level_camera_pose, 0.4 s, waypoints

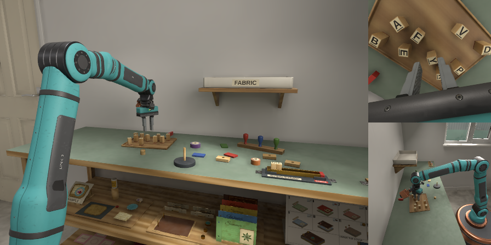R -198 287 1241, 1 100 1, -78 1 -63, 30. Base. Camera 1163, 0 20 98, 100 1 0
R450572560501600501422501437030 B500500500

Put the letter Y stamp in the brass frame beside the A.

R449581561500600500425500434030
